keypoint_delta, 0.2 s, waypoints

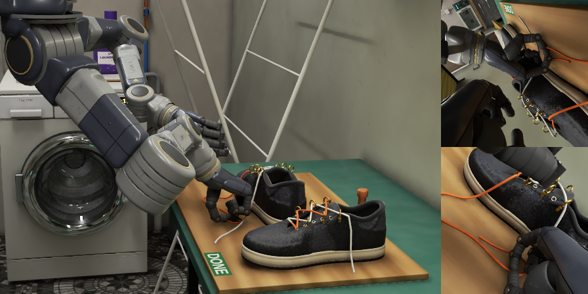R 32 518 1348, 4 100 2, 89 -4 45, 0, tips 18 37 106, 22 50 108, 7 43 72, -10 40 64, -22 39 58. L 30 386 1459, 96 27 12, -10 -8 99, 9, tips 17 -30 107, 17 -65 108, 7 -43 74, -10 -40 66, -21 -39 60. Base. Camera 526, 1 25 97, 100 -3 0

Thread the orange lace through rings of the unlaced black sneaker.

R493487490510500507510498506t500509495i499493494m500500497r500500497l501501497 L497509494505489491503489499t500500500i500500500m500500500r500500500l499500499 B500500500
